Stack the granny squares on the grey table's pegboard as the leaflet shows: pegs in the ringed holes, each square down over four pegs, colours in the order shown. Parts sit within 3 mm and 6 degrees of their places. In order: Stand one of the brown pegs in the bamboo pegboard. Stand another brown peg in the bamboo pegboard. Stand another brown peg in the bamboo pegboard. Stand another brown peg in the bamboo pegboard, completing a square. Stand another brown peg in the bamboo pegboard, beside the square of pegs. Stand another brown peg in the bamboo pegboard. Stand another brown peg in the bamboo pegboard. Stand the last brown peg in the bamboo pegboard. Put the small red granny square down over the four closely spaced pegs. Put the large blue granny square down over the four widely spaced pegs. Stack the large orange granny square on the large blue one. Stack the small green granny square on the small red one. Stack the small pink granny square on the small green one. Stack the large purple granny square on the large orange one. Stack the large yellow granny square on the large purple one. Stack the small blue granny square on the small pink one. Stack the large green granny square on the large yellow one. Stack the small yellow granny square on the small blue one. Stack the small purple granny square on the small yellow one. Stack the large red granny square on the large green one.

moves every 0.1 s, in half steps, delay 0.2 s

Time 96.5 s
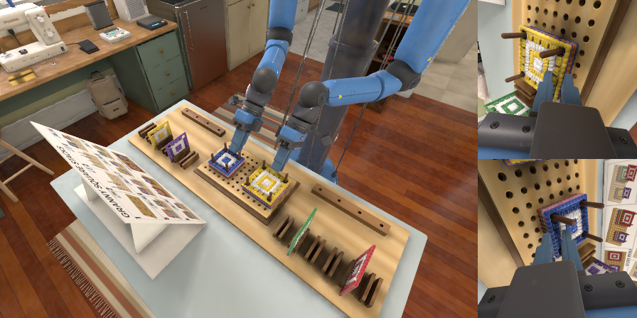C551 R499643374463581454449441438016e539600482 L531643355462581454551559563016e626600415

R490456509500530479500 L504456501520470504500
R483462507498532482500 L502460493519468507500
R481464506496532482500 L501462489517468507500
R470470512496532482500 L502468480516468505500
R456480518499532484500 L505474471516468503500
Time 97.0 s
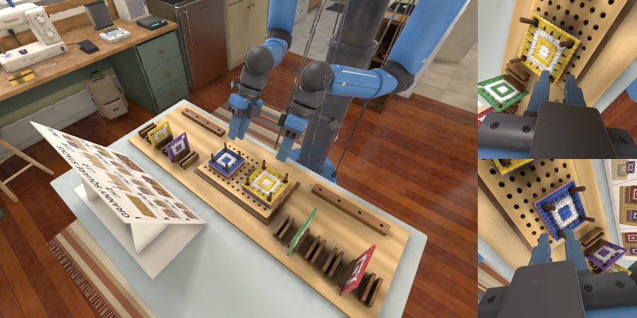C551 R499631377470589465425456452024e537600475 L533631356471589464533545583024e619600413

R440490523501532483500 L508482460517468501500
R429498527503532482500 L509490451516468499500
R423500527503532484500 L510492444515468500500
R421502529503532484500 L511492444515468500500
R424500531503532484500 L512490446516468499500
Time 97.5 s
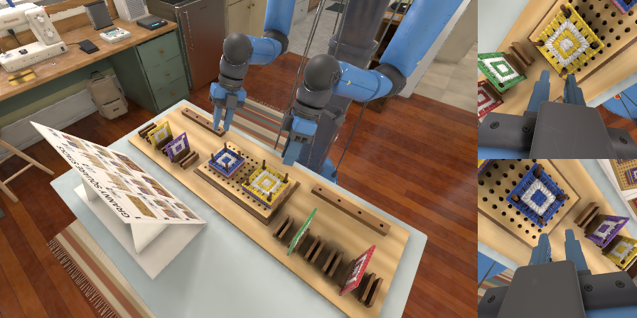C551 R483626382477594473406471481024e530598467 L535624344479594472501529596024e607598404

R424498531503532484500 L510488446517466501500
R425500528503532484500 L510490446515466500500
R425502528504534486500 L511492448515468500500
R430502524504534486500 L509494451515468500500
R433502521506532487500 L508496453514468498500
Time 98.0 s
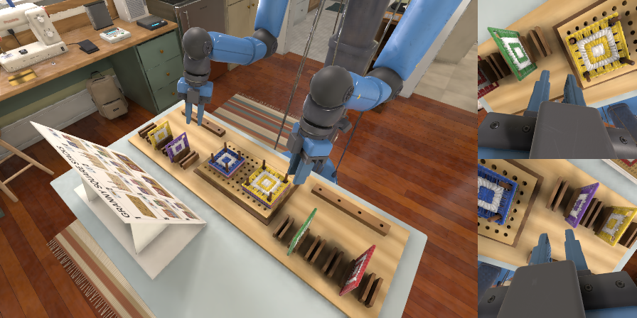C551 R462626389485597482401486510024e518595459 L538621328486597481471514595024e599594392

R437504518507532489500 L507502458513468496500
R440508517507534489500 L506504460511466494500
R444508514507534489500 L505506463511466494500
R445508513507534489500 L505506465511466494500
R447508513507532489500 L505508465511468494500
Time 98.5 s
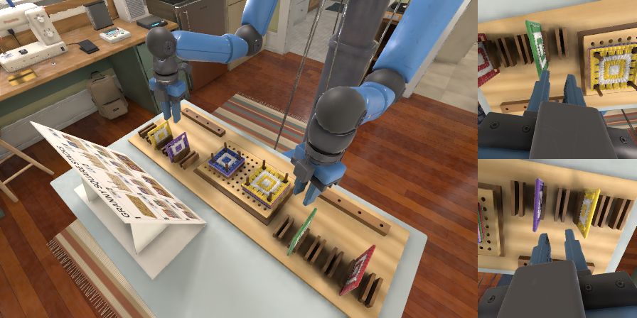C551 R446627394492599491407495537024e507589454 L540621316493599490445505584024e593589382

R449510512508530491500 L504508467511470494500
R463520510504522494500 L503518478507478496500
R479528507503512497500 L501528489503488497500
R493520504 L502520499
R499508504 L501506504
